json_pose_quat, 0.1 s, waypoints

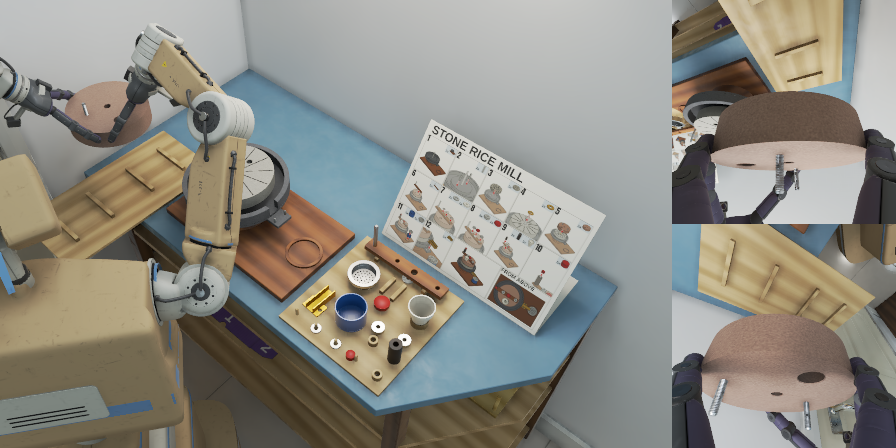R 527 -147 271, 21 47 -86, -90 44 2, 126, tips 0 -85 141, 0 73 147. L 535 -54 272, 20 -62 -76, 95 33 -1, 126, tips 0 84 142, 0 -76 146. Base. Camera -657 -392 1229, 63 -12 -77, -18 -98 0
{"right": {"position": [0.527, -0.147, 0.271], "rotation": [0.223, -0.507, 0.819, 0.149], "gripper": 0.126, "thumb": [0.000, -0.085, 0.141], "index": [0.000, 0.073, 0.147]}, "left": {"position": [0.535, -0.054, 0.272], "rotation": [0.279, 0.543, 0.765, -0.206], "gripper": 0.126, "thumb": [0.000, 0.084, 0.142], "index": [0.000, -0.076, 0.146]}, "base": [0.000, 0.000, 0.000]}

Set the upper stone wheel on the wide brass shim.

{"right": {"position": [0.526, -0.137, 0.277], "rotation": [0.232, -0.521, 0.808, 0.149], "thumb": [0.000, -0.041, 0.152], "index": [0.000, 0.021, 0.152]}, "left": {"position": [0.531, -0.065, 0.278], "rotation": [0.289, 0.543, 0.762, -0.204], "thumb": [0.000, 0.040, 0.152], "index": [0.000, -0.021, 0.151]}, "base": [0.000, 0.000, 0.001]}
